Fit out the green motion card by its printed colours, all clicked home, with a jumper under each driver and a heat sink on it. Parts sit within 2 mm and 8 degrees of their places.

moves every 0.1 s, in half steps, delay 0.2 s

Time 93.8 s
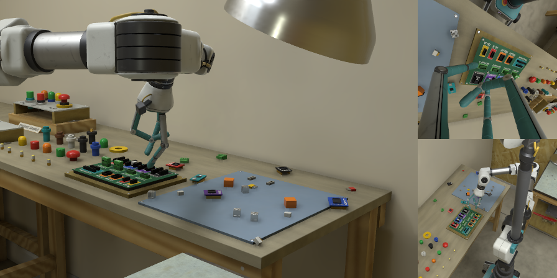C513 R466587575474590534452458577056t500467700i462478623m477513699e474516462

R574528433499582551500
R572528434498578554500
R569528437498572554500e459514457
R564526441497566552500
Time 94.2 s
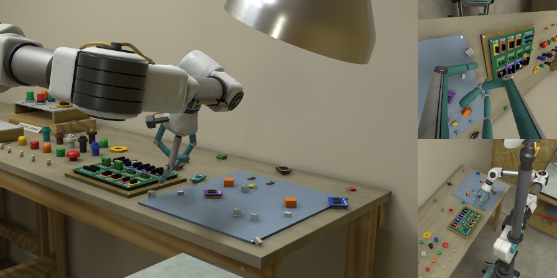C513 R479592564469581549509451587056t500467700i462478623m477513699e463526448

R553522452496554544500
R540516464497540533500
R522510479499524522500
R511502490500514511500e499490496
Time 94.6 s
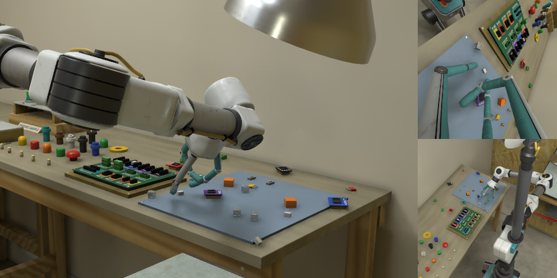C513 R489596555466572560552462576056t500467700i462478623m477513699e458526443

hold
R497498499
hold
hold
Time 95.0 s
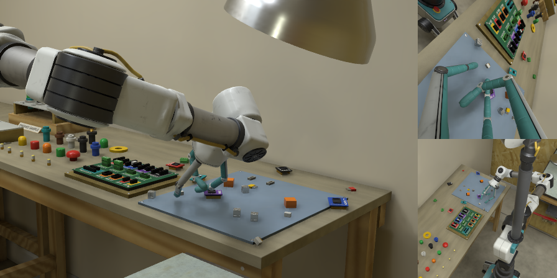C513 R491597554466571562558465573056t500467700i462478623m477513699e458525443

hold
hold
hold
R496496501
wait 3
Rt500507501m506496501
Rt500508500
Rt500509499m506496500
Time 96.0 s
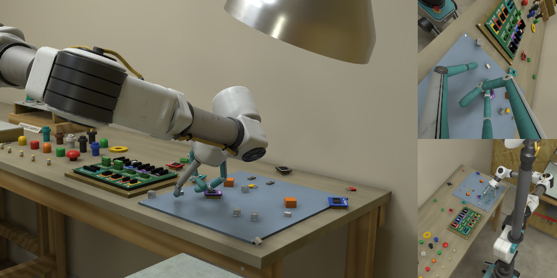C513 R491597554466571562558464573056t500467700i462478623m477513699e458525443

Rt500509499
hold
hold
hold
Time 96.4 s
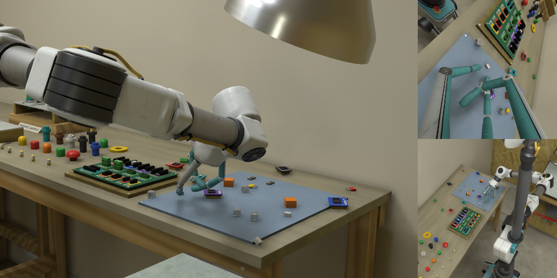C513 R491597554466571562558464573042t500480700i462478623m484509700e458525443

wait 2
R493500505500498500500
R491502510
R484508521
R480514526500498500500
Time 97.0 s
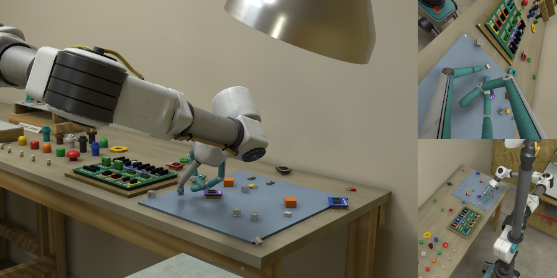C513 R490597554465571561558464574041t500482700i462478623m484509700e458525443

R480514528
R483512523
R487508517
hold
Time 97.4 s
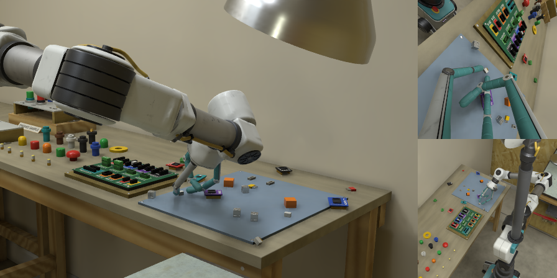C513 R488600559465571561557465574040t500482700i462478623m484509700e461525445

R495500504
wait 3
Rt500500499
Rt500501499
hold
hold
Rt500504501m506497500
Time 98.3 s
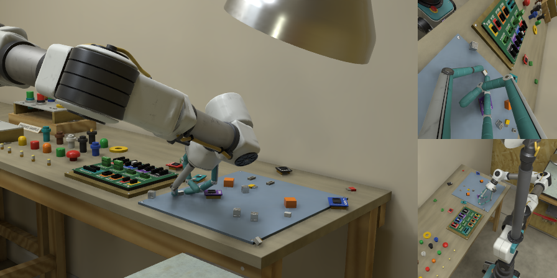C513 R487601560465571561557465574040t500483699i462478623m484509700e461524446

hold
hold
Rt500502499m504497499
Rt500503499m506495499
Rt500504498m507494498
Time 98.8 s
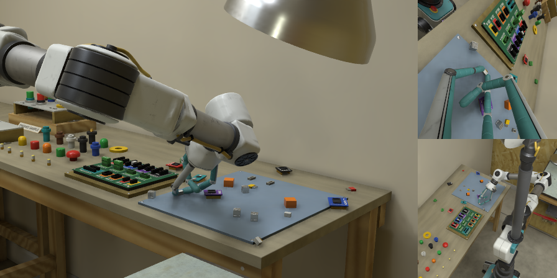C513 R487601560465571561557465574035t500486700i462478623m489507700e461524446

Rt500505498m507493497
Rt500507498m507491496
Rm505491496
hold
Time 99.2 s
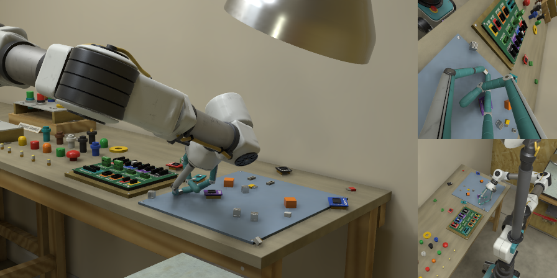C513 R487601560465571561557465574033t500486699i462478623m491507700e461524446

hold
R498494501
R498490501
R496482501
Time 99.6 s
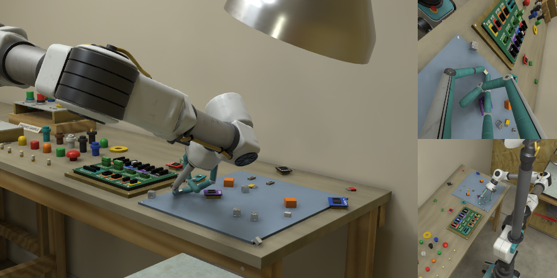C513 R487600560465571561557465574033t500486699i462478623m491507699e461524446

R496476499
R496474499
R497474499
R498480501
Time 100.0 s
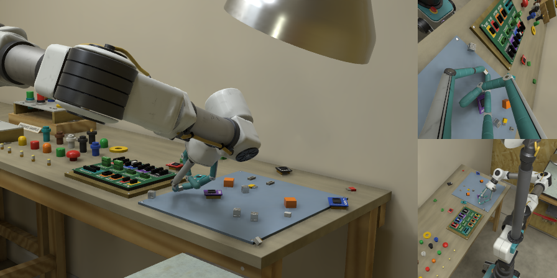C513 R487597560465571561557464574033t500486699i462478623m491507699e461524445

hold
hold
R497496499
hold
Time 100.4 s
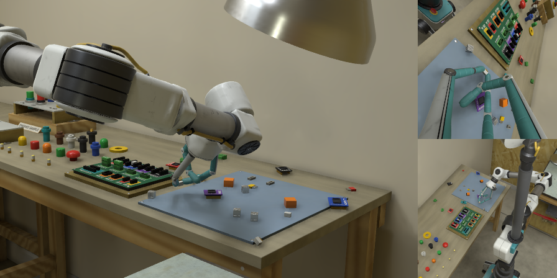C513 R487595560465571561557465574033t500486699i462478623m491507699e460524445

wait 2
R495496504501498497500
R492496507504492492500
R483492519509478482500
R473490533515462471500
R464486547523444458500
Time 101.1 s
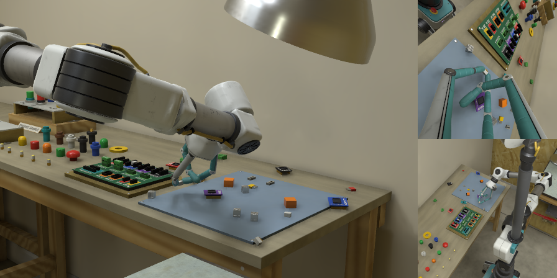C513 R486595561465571561554462575033t500486699i462478623m491507699e461524445

R457486558528432448500
R452484562532424442500
R451484564532422442500
R451484564535420443500
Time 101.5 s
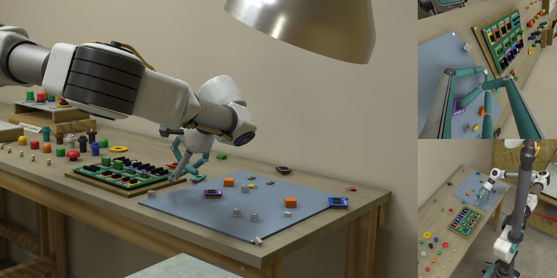C513 R480593569463572558513442580033t500486699i462478623m491507699e466523451

R451484564535420443500
R451482564536420445500
R450482562536420445500e537486551
R452484562536420447500e536478555
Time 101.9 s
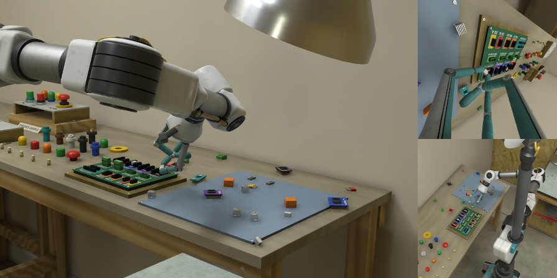C513 R472591581461574555454433558033t500486699i462478623m491507699e472521459

R452484563536418447500e534482560
R452484563537418449500e535482562
R451484564537418449500e532490565
R451484564540418450500e529488564
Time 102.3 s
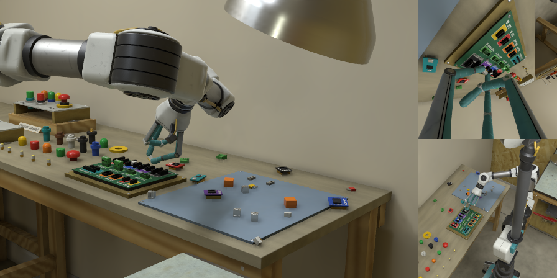C513 R464588592459576551416447510033t500486699i462478623m491507699e479518470

R450484562540418452500
R450486562538418452500
R452488563539418454500
R454492561540420456500
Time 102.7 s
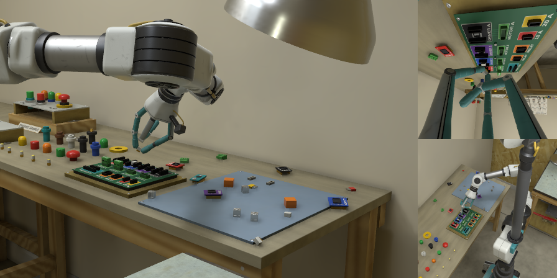C513 R455586603457577547413479456033t500486699i462478623m491507699e485515483

R456500556537426459500
R463518545531438468500
R472536535523454475500
R482550521516470484500e505518532
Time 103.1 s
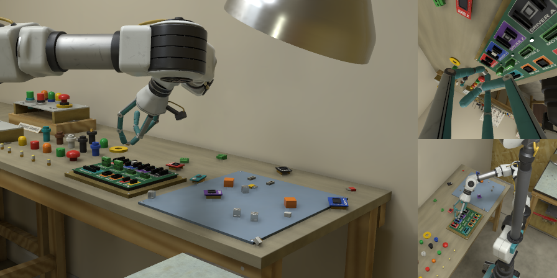C513 R448586614456578544443513419033t500486699i462478623m491507699e488516496

R489550510507484491500
R492540503
R496524501
R498510501502500499500
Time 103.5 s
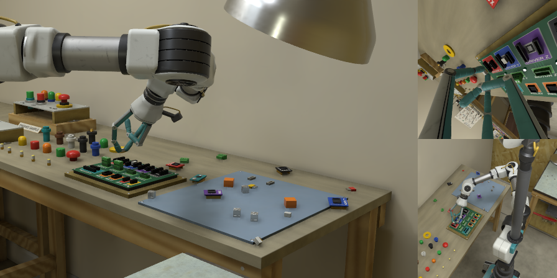C513 R445594617455579542461525412033t500486699i462478623m491507699e489518501

hold
hold
hold
hold
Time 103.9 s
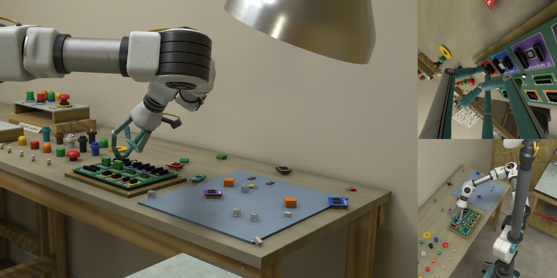C513 R445597618455578543461526412033t500486699i462478623m491507699e489519501

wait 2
R497498499
R497500497
R497504497
R497506499
R497506499
R498504501
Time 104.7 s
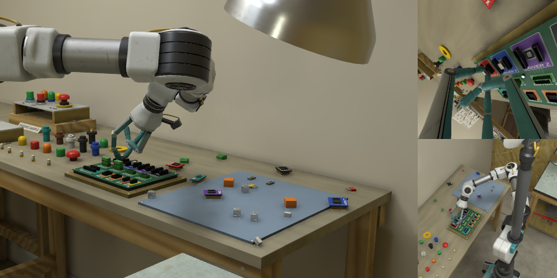C513 R445598617455578543461526412033t500486699i462478623m491507699e489520500

R497502499
hold
R496500499
hold
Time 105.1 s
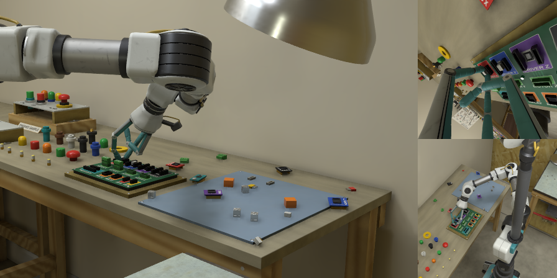C513 R445598617455578543461526412033t500486699i462478623m491507699e489520500

hold
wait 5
R497500499
hold
hold
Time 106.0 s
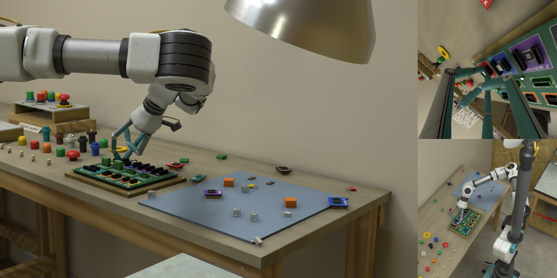C513 R445599617455578543461526412033t500486700i462478623m491506699e489520500

hold
Rt500494500m494504500
Rt500495499m495503499
Rt500495499m495503500
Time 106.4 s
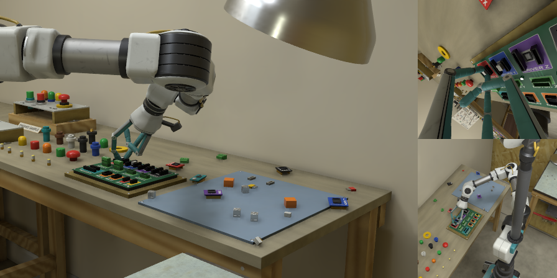C513 R445599617455578543461526412034t500486700i462478623m491506699e489520500

hold
Rt500500501m499500501
Rt500502501
hold
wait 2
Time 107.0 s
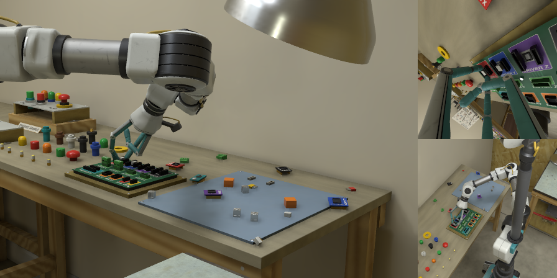C513 R445599617455578543461526412040t500482700i462478623m485509700e489520500

R496492501499498496500
R496484501497494491500
R492474501490484478500
R489468500483472464500
R488470502473460448500
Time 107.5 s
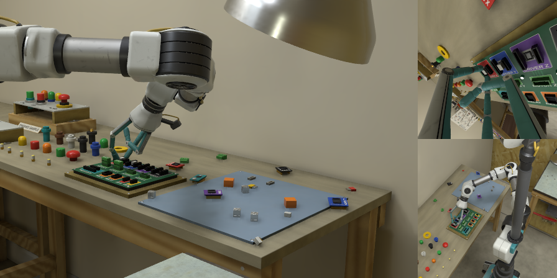C513 R445597617458582540466526410040t500482700i462478623m485509700e489518503

R487478505466450440500e489408637
R487484507460446440500e476410655
R487490505458448447500e464420655
R489492504464456458500
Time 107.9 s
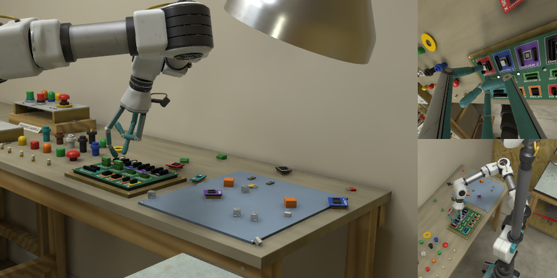C513 R444594616480597514500514401040t500482700i462478623m485509700e488503525

R490496501470466468500
R494496502481478481500
R496498499488488489500
hold
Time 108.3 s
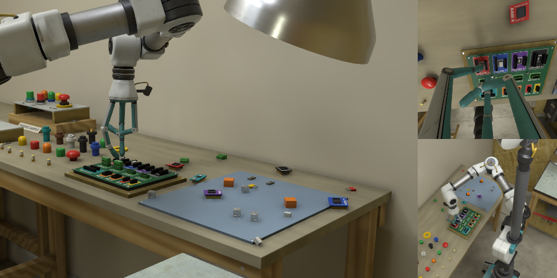C513 R444594615501600492523492403040t500482700i462478623m485509700e482494545

hold
hold
R496498499
hold
hold
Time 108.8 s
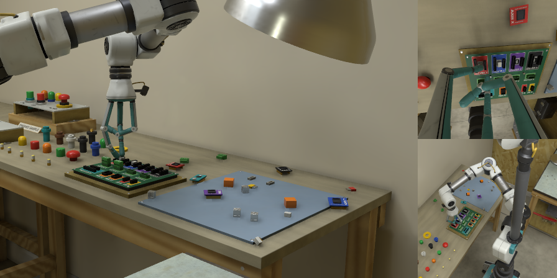C513 R445594615503599490525489404040t500482700i462478623m485509700e481494547

hold
R496502501
R496506501
R498510501
R497512499
R497514499
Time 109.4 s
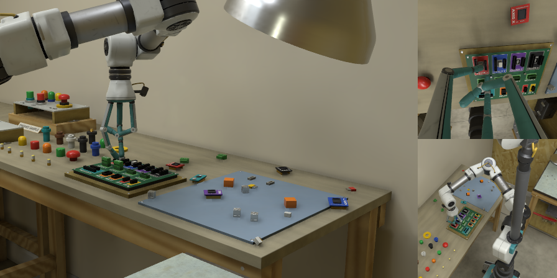C513 R444595615503599490525489404040t500483699i462478623m485509700e481494548

R497516499t500498501
R499518496t500496503
Rt500494504
Rt500490505
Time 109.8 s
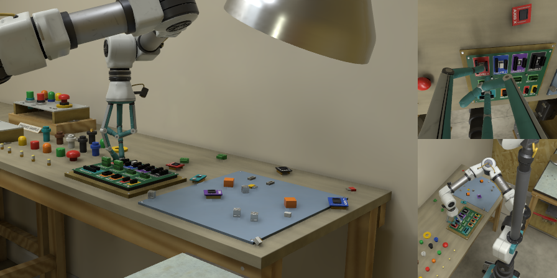C513 R444595616503600491525490404038t500485698i462478623m485509700e481495548

Rt500487505
Rt500485505
Rt500483504
R499520496t500482504
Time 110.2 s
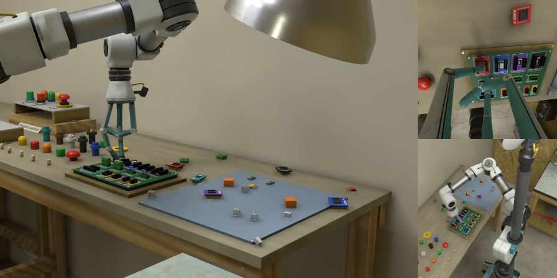C513 R444595615503600491525491404039t500484700i462478623m485509700e481495547

Rt500481503
Rt500492501
R497516499
R497510499
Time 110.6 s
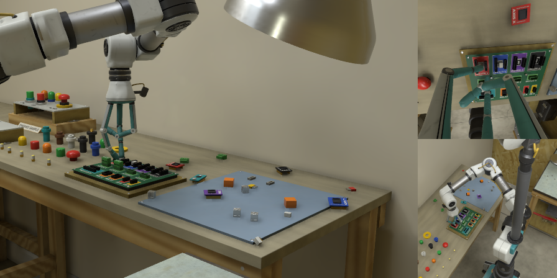C513 R444595615502600491525491404040t500482699i462478623m485509700e481495547

R499502496t500495502
R497496497
R497482499
R497470499
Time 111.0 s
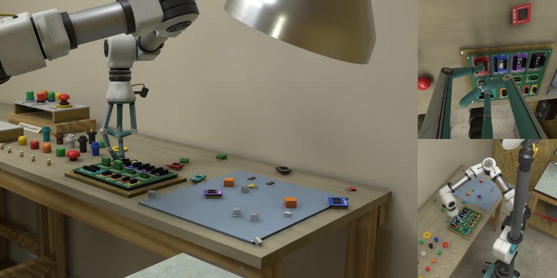C513 R444595615502599490525490404040t500482699i462478623m485509700e481495547

R503460497499502498500
R513460493501508497500
R541472490504522492500e506484468
R571488484507538489500e509484454
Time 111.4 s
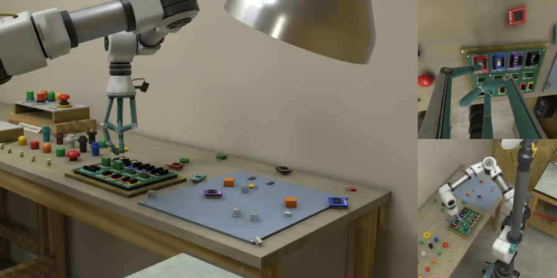C513 R445590615503599490523490403043t500479700i462478623m485509700e481492545

R605500473509554484500e515492440
R627506468512564481500
R640506463514570478500
R644506462516572479500
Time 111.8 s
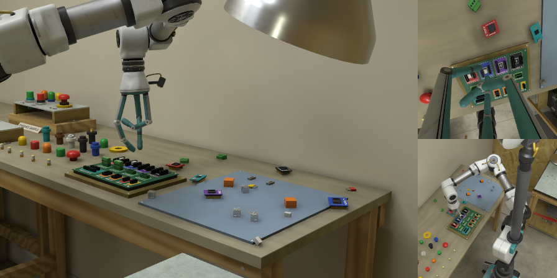C513 R463589611509599493494494400043t500479700i462478623m485509700e483490535

R644506464518574479500
R644508464521574480500
R644508464521574482500e514532431
R644508464523572481500
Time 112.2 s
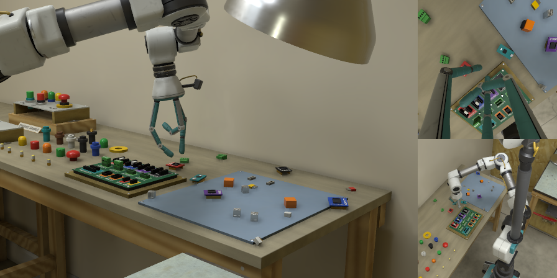C513 R490590604519598498450507414043t500479700i462478623m485509700e486492522

R646508463526572482500
R645506466527570482500
R644506464530570483500
R644508464533570484500
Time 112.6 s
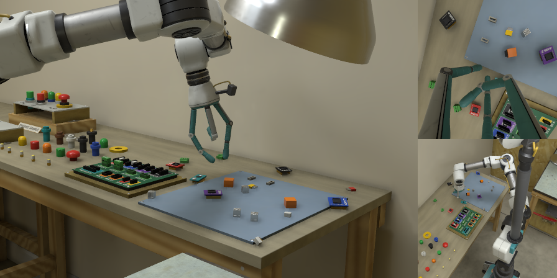C513 R517592598529596502420525446043t500479700i462478623m485509700e488497511

R644508464533570486500e503526471
R644508464536568487500e502524480
R644508464536568487500
R644508464538566489500
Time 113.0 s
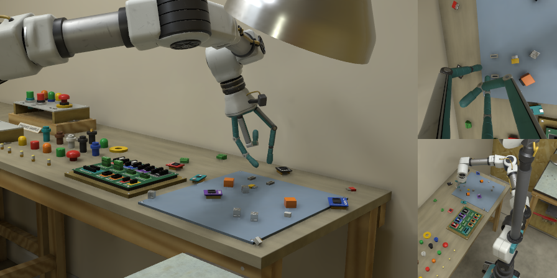C513 R544594592538592506408538491043t500479700i462478623m485509700e488502506

R646508463540566488500
R644506464543564489500
R638506464543562489500
R627506468540556492500
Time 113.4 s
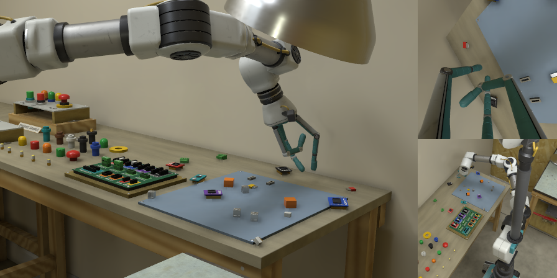C513 R571596585547588510417540538043t500479700i462478623m485509700e489508505

R603504474533546492500
R578502481528534494500
R547498488518522496500
R523498492509512497500
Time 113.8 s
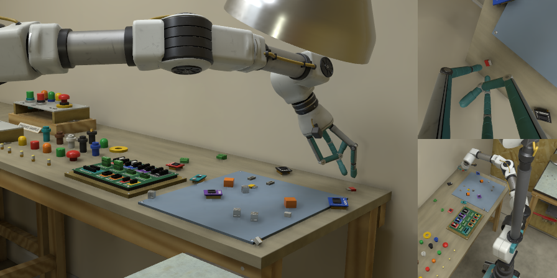C513 R592597580554583514434531569043t500479700i462478623m485509700e490514509

hold
R498496501
hold
hold
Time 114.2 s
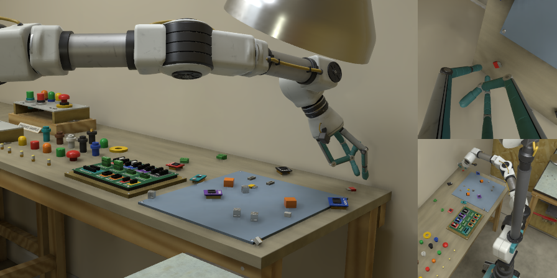C513 R596597579556582514439529574043t500479700i462478623m485509700e490515510

hold
hold
R494496500
R494494500
R494494500
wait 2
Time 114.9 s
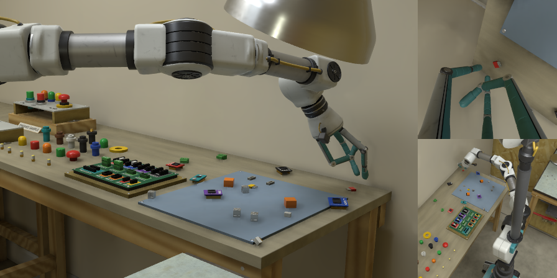C513 R596597580556582514439529573043t500479700i462478623m485509700e490515510

hold
Rt500503501m504497500
Rt500504501m504497501
Rt500505500m504497500
Rt500506499m505497499
Rt500507499m504498499
